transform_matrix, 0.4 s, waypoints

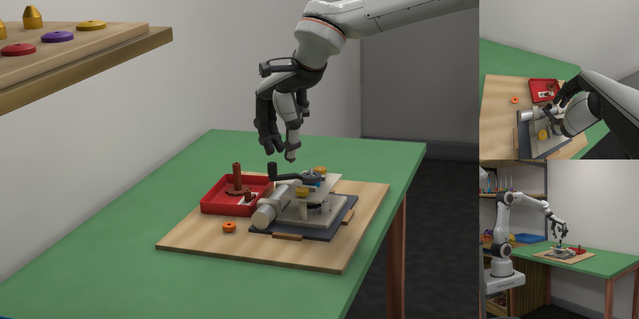R 633 45 172, 0 -3 -100, 87 -50 2, 36, tips 21 37 176, 34 94 178, 9 95 178, -14 57 93, -30 55 84. Base. Camera -66 1254 659, 52 -78 -34, -84 -53 -6
matrix: 0.500 0.866 0.003 0.633 0.865 -0.500 -0.034 0.045 -0.028 0.019 -0.999 0.172; gripper: 0.036; thumb: 0.021 0.037 0.176; index: 0.034 0.094 0.178; middle: 0.009 0.095 0.178; ring: -0.014 0.057 0.093; little: -0.030 0.055 0.084
base: 0.000 0.000 0.000

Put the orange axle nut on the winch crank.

matrix: 0.497 0.868 0.011 0.684 0.867 -0.496 -0.049 0.113 -0.037 0.034 -0.999 0.142; gripper: 0.032; thumb: 0.021 0.039 0.176; middle: 0.009 0.092 0.177; ring: -0.014 0.057 0.094; little: -0.030 0.055 0.085
